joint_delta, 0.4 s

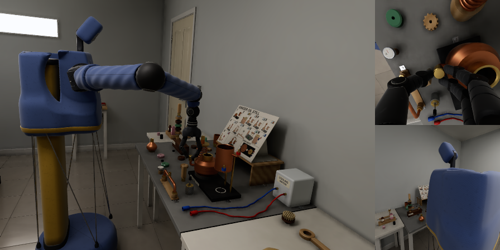R joints 105 63 -116 112 -77 0 158, 661 -457 141, 0 -3 -100, 94 -34 2, 15, tips 0 -19 176, 15 23 177, -15 13 177. Torso joints 723. Base. Camera 150 -1736 656, 34 91 -23, 94 -33 7

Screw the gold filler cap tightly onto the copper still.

R497507500494517513211514t500492500i500507500m500511501 T502 B500500500
